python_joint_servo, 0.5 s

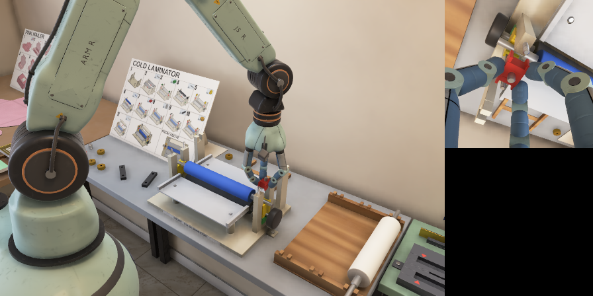R joints 26 17 117 6 39 -121, 365 -186 153, 0 0 -100, -1 100 0, 19, tips 0 -24 148, 12 8 148, -12 8 148. Torso joints 279. Base. Camera -254 -571 644, 67 55 -49, 63 -77 0
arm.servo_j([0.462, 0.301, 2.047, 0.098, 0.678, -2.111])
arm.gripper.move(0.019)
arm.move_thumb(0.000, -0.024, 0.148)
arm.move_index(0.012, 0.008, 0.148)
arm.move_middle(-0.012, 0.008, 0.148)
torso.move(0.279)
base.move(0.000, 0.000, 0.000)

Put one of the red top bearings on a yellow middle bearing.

arm.servo_j([0.454, 0.301, 2.065, 0.079, 0.649, -2.093])
arm.gripper.move(0.004)
arm.move_thumb(0.000, -0.009, 0.142)
arm.move_index(0.007, -0.001, 0.144)
arm.move_middle(-0.007, -0.001, 0.144)
